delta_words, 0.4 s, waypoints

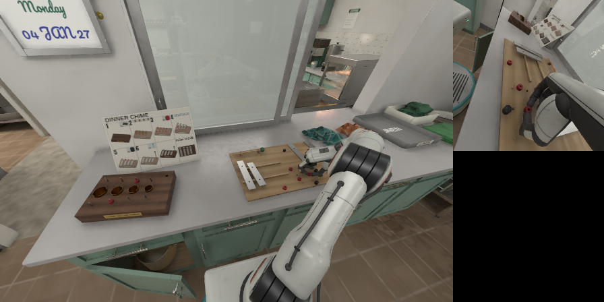R 452 634 562, -4 100 1, -96 -5 28, 5, tips 25 46 154, 26 82 156, 9 62 96, -14 58 86, -30 57 77. Base. Camera 1563, 0 64 77, 100 0 0

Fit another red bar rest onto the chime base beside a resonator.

R left 30 up 30 near 2 tipaway 0 close 5t501503499i500497499m500501496r499503496l499502497 B500500500
